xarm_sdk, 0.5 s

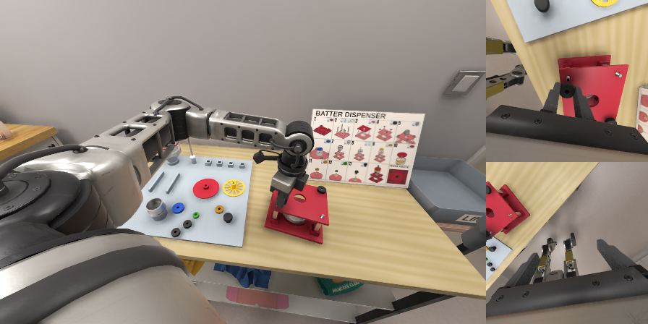R 365 -172 330, 0 0 -100, 0 -100 0, 110. L 418 152 143, 0 0 -100, 100 6 0, 26. Base. Head 39 39. Camera 107 54 532, 60 49 -63, 63 -78 0
right.set_servo_cartesian([365.3, -172.3, 329.6, -179.9, 0.0, 0.0])
right.set_gripper_position(850)
left.set_servo_cartesian([417.7, 152.1, 142.8, 179.8, -0.1, 93.2])
left.set_gripper_position(197)
base.move(0.0, 0.0, 0.0)
head.move(38.8, 39.1)

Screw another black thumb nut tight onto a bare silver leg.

left.set_servo_cartesian([416.6, 164.3, 127.0, 179.8, 0.0, 99.5])
left.set_gripper_position(119)
